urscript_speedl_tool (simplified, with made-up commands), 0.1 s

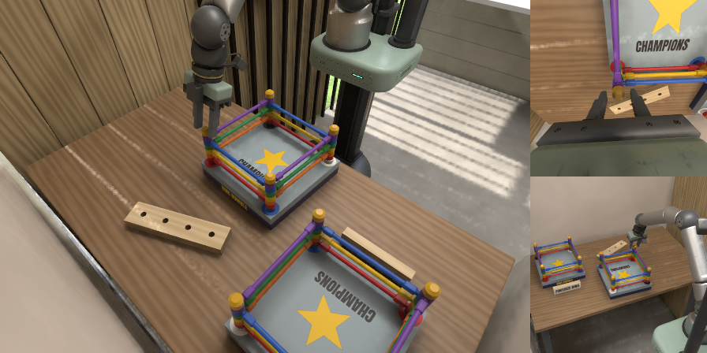R -152 486 597, -18 97 -19, 74 0 -67, 42. Base. Camera 654, -2 74 67, 100 2 0

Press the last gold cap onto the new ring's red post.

speedl(in_tool([-0.017, 0.001, -0.109, 0.00, 0.00, 0.00]), a=5)
rq_move(70)
set_base([0.000, 0.000, 0.00])
